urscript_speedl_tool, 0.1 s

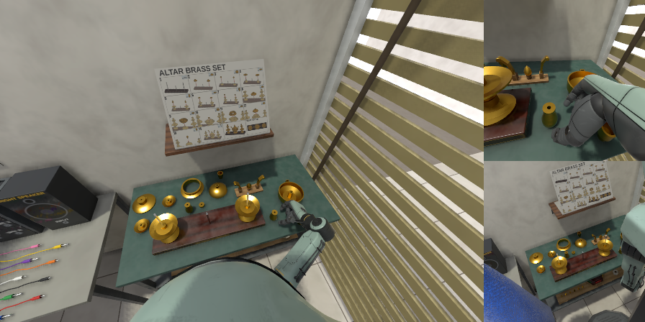R 207 842 413, -49 86 12, 25 0 97, 38, tips 19 17 148, 19 95 150, 8 53 90, -13 48 79. Base. Head -12 46. Camera 902, 0 72 69, 100 0 0

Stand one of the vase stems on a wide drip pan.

speedl(in_tool([0.032, 0.006, 0.088, 0.00, 0.00, 0.00]), a=5)
rq_move(187)
set_thumb([0.000, 0.000, 0.000])
set_index([0.000, -0.023, 0.000])
set_middle([0.000, 0.000, 0.000])
set_ring([0.000, 0.000, 0.000])
set_base([0.000, 0.000, 0.00])
set_head([0.00, 0.00])
